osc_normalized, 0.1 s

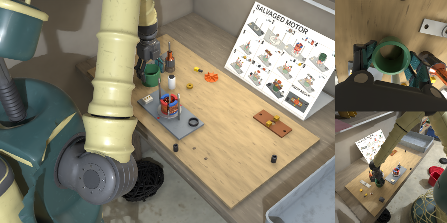R 703 20 58, 0 0 -100, 91 -41 0, 79. Base. Camera -371 -651 1068, 62 35 -70, 46 -89 -3

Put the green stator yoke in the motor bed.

[0.000, 0.000, 0.081, 0.000, 0.000, 0.000, -0.24, 0.000, 0.000, 0.000]
